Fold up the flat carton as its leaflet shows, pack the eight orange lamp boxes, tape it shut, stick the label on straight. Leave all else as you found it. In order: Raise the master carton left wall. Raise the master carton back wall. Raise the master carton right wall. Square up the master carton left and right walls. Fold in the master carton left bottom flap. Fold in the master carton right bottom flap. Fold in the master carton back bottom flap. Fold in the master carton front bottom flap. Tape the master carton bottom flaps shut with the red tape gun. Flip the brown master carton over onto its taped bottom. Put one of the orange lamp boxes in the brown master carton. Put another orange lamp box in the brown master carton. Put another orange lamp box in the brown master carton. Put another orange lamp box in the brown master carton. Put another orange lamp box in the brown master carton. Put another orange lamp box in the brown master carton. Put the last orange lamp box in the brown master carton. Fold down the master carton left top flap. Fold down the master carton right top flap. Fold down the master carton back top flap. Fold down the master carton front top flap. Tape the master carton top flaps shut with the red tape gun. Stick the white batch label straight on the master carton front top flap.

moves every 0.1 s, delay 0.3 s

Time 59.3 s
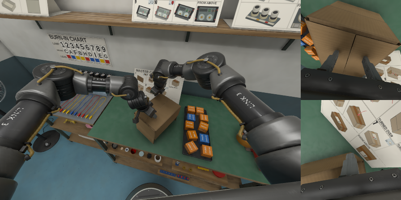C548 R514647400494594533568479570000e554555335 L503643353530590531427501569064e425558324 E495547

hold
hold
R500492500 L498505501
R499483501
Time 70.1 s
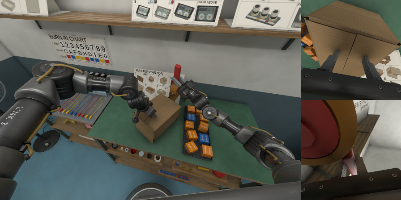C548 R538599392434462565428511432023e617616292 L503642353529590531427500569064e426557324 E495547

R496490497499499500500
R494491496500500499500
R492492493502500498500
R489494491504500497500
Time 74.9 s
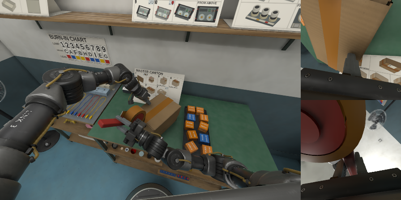C547 R461608319415475547453575455023e581641278 L501643373550587503435535568000e429563324 E495547

R501512502503500497500
R501505502503500497500
hold
hold
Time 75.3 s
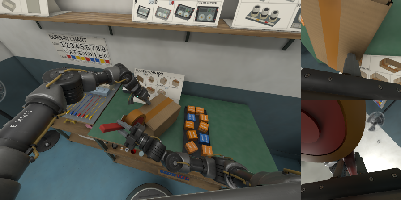C547 R461616319415476547453577456023e582641276 L501643373550587503435535568000e429563324 E495547

R493504494
R485505487
R483490484500500500500
R487472489497500502500
R493466495497498498500
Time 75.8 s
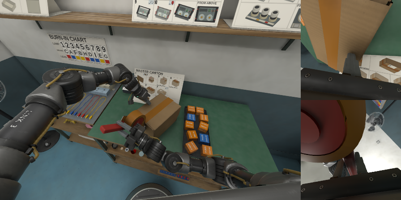C547 R460617318415476547454578457023e581642276 L501643373550587503435535568000e429563324 E495547

R499469498498496492500
R508463502499496488500
R518457505499496487500
R535468510499495487500e538460558
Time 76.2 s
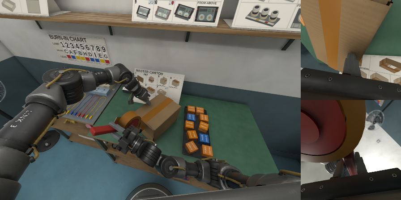C547 R454609313415478547455576454023e574643275 L501643373550587503435535568000e429563324 E495547

R551486514499495488500e566445557 L500505500
R562498518499495488500
R565501518499495487500
R564503518499494487500
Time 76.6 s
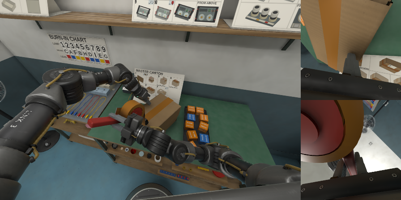C547 R462595314410494542471581449022e581634292 L501643373550587503436535568000e429563324 E495547

R564504518499494487500
R564504519499494487500
R565504518499494487500 L500503500
R565504518498494487500 L497491502
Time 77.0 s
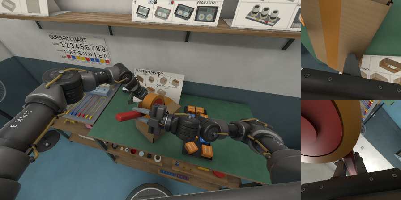C548 R486595320407509536487583446022e613606305 L500643373550587503435535568000e428563324 E495547

R565504518498495487500 L495479504
R566503518499495487500e535455463 L495479504
R565502517499494487500
R565502517499494487500 L499498499
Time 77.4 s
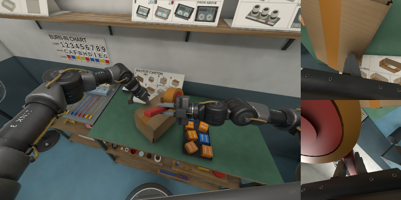C548 R512596327407525528505582443022e638580295 L500642373549587503435535568000e428562324 E495547

R566503517498494487500
R566503517498494488500
R566503517498494488500
R567507514498494488500
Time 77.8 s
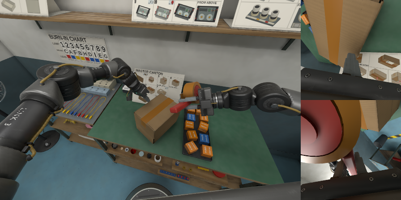C548 R538598334411542520524578442022e650565281 L499636374549587503435535568000e428559324 E495547

R566511510498494488500
R564520503498493488500
R562528497498493488500
R557537489498493488500
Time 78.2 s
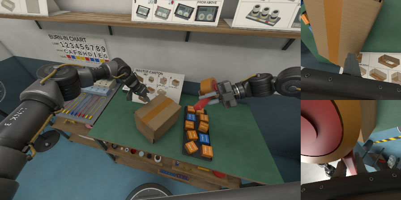C548 R561599339417554512538572442022e653560275 L499636374549587503435535568000e427559324 E495547

R551541484498493488500
R548545480498493488500e501500499
R547546478498493488500e501501499
R548547477498493488500e501503500
